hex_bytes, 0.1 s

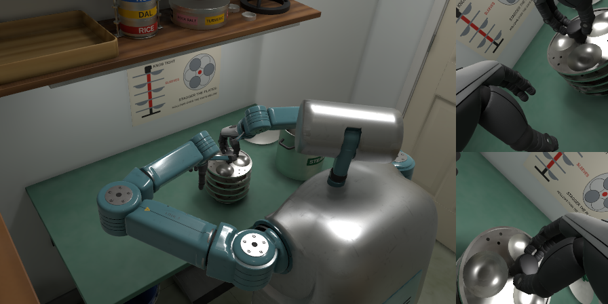R 56 860 1079, 1 100 0, -57 0 82, 32, tips 15 24 124, 22 71 125, 4 70 125. L -44 850 948, 0 100 0, 30 0 -95, 70, tips 15 -5 124, 21 -89 126, 4 -89 125. Base. Camera 1042, 4 62 78, 100 -6 0

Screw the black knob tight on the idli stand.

7FC7FC7FE7F57F8552A408008008007FF80C7FF800800800800800800800800800462800800800800800800800800800800800800
